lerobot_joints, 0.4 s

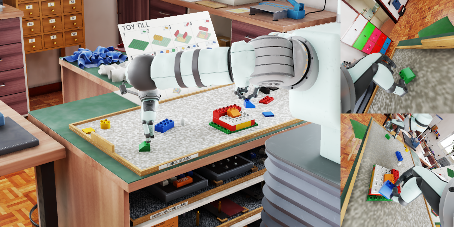R joints 58 51 -57 116 79 -69 36, 443 -67 89, 0 0 -100, 54 84 0, 0, tips 15 28 91, 16 45 92, 6 37 57. L joints 70 52 -75 78 146 -142 -112, 457 303 39, -1 0 -100, 87 -49 0, 24, tips 14 -14 90, 13 -65 91, 5 -36 62. Torso joints 256. Camera -785 1135 723, 75 -55 -37, -59 -81 1
{"right_j1.pos": 57.8, "right_j2.pos": 51.3, "right_j3.pos": -57.2, "right_j4.pos": 116.4, "right_j5.pos": 79.1, "right_j6.pos": -68.9, "right_j7.pos": 36.1, "right_grip.pos": 0, "right_thumb_x.pos": 14.5, "right_thumb_y.pos": 28.2, "right_thumb_z.pos": 90.7, "right_index_x.pos": 16.0, "right_index_y.pos": 45.3, "right_index_z.pos": 91.8, "right_middle_x.pos": 5.7, "right_middle_y.pos": 36.7, "right_middle_z.pos": 56.6, "left_j1.pos": 70.2, "left_j2.pos": 52.0, "left_j3.pos": -75.1, "left_j4.pos": 78.3, "left_j5.pos": 145.9, "left_j6.pos": -142.4, "left_j7.pos": -112.4, "left_grip.pos": 30, "left_thumb_x.pos": 13.5, "left_thumb_y.pos": -13.9, "left_thumb_z.pos": 90.4, "left_index_x.pos": 13.3, "left_index_y.pos": -65.2, "left_index_z.pos": 91.2, "left_middle_x.pos": 5.3, "left_middle_y.pos": -36.3, "left_middle_z.pos": 61.9, "t1.pos": 256.2}

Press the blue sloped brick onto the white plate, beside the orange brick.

{"right_j1.pos": 61.1, "right_j2.pos": 39.5, "right_j3.pos": -60.8, "right_j4.pos": 117.4, "right_j5.pos": 64.5, "right_j6.pos": -94.4, "right_j7.pos": 87.5, "right_grip.pos": 0, "right_thumb_x.pos": 15.6, "right_thumb_y.pos": 32.0, "right_thumb_z.pos": 88.5, "right_index_x.pos": 16.6, "right_index_y.pos": 41.7, "right_index_z.pos": 89.9, "right_middle_x.pos": 5.7, "right_middle_y.pos": 36.7, "right_middle_z.pos": 56.5, "left_j1.pos": 70.3, "left_j2.pos": 52.0, "left_j3.pos": -75.1, "left_j4.pos": 78.4, "left_j5.pos": 145.9, "left_j6.pos": -142.4, "left_j7.pos": -112.4, "left_grip.pos": 30, "left_thumb_x.pos": 12.9, "left_thumb_y.pos": -13.6, "left_thumb_z.pos": 90.5, "left_index_x.pos": 13.3, "left_index_y.pos": -65.3, "left_index_z.pos": 91.2, "left_middle_x.pos": 5.3, "left_middle_y.pos": -36.3, "left_middle_z.pos": 62.0, "t1.pos": 256.0}
